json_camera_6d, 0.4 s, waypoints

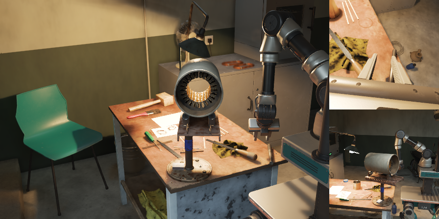R 460 135 1733, 16 47 87, 99 -2 -17, 44. Camera 868, -4 -93 -37
{"arm": {"position": [0.460, 0.135, 1.733], "rotation": [0.058, -0.885, 0.462, 0.986, -0.022, -0.166], "gripper": 0.044}}

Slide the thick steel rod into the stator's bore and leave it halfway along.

{"arm": {"position": [0.491, 0.177, 1.691], "rotation": [0.113, -0.923, 0.367, 0.978, 0.038, -0.205], "gripper": 0.044}}
